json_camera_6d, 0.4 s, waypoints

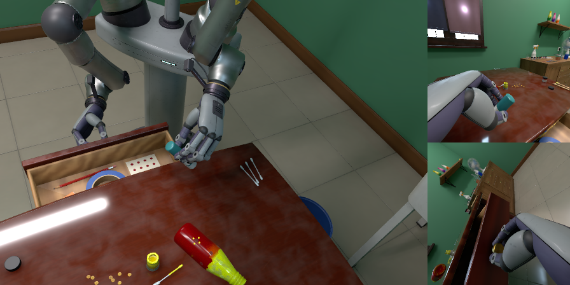R -333 8 1034, 63 63 -45, -76 61 -21, 15, tips 17 33 137, 24 65 138, 5 65 137, -13 61 134. L -79 21 832, -64 72 26, -33 -57 75, 19, tips 18 -33 136, 24 -69 138, 5 -68 138, -13 -65 134. Camera 853, 13 -66 -74
{"right": {"position": [-0.333, 0.008, 1.034], "rotation": [-0.144, -0.479, -0.866, -0.763, 0.611, -0.211], "gripper": 0.015, "thumb": [0.017, 0.033, 0.137], "index": [0.024, 0.065, 0.138], "middle": [0.005, 0.065, 0.137], "ring": [-0.013, 0.061, 0.134]}, "left": {"position": [-0.079, 0.021, 0.832], "rotation": [-0.691, -0.398, -0.603, -0.331, -0.567, 0.754], "gripper": 0.019, "thumb": [0.018, -0.033, 0.136], "index": [0.024, -0.069, 0.138], "middle": [0.005, -0.068, 0.138], "ring": [-0.013, -0.065, 0.134]}}

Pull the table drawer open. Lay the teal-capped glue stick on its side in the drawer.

{"right": {"position": [-0.342, -0.005, 1.046], "rotation": [-0.139, -0.475, -0.869, -0.756, 0.618, -0.217], "gripper": 0.000, "thumb": [0.019, 0.058, 0.128], "index": [0.023, 0.050, 0.132], "middle": [0.005, 0.060, 0.135], "ring": [-0.013, 0.062, 0.134]}, "left": {"position": [-0.149, -0.015, 0.881], "rotation": [-0.930, -0.260, -0.260, -0.079, -0.550, 0.832], "gripper": 0.004, "thumb": [0.019, -0.058, 0.128], "index": [0.023, -0.055, 0.133], "middle": [0.005, -0.061, 0.135], "ring": [-0.013, -0.061, 0.132]}}
